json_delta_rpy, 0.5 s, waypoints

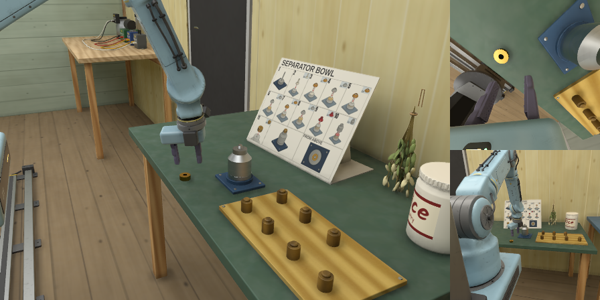R 603 35 66, 15 8 -99, 86 -50 9, 46. Base. Camera 287 -787 449, 40 83 -38, 90 -43 0

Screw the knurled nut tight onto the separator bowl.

{"arm": {"position": {"x": 7.5, "y": 45.4, "z": -36.7}, "rotation": {"roll": -4.9, "pitch": 7.9, "yaw": 21.8}}, "base": {"forward": 0.0, "left": 0.2, "turn_left": 0.0}}
